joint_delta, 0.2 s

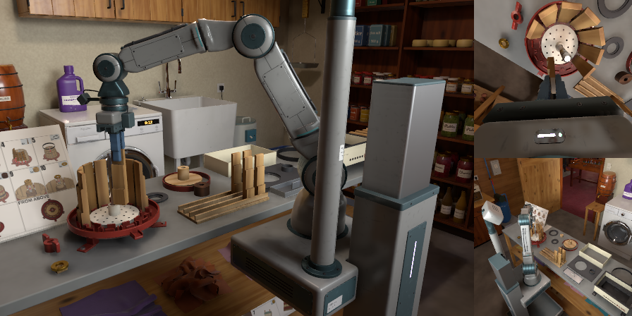R joints -49 24 2 85 -1 72 10, 398 408 987, 0 0 -100, 66 -75 0, 9. Torso joints 402. Base. Camera -539 772 1265, 74 -61 -28, -63 -78 1

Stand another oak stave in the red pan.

R466566492399501534604491
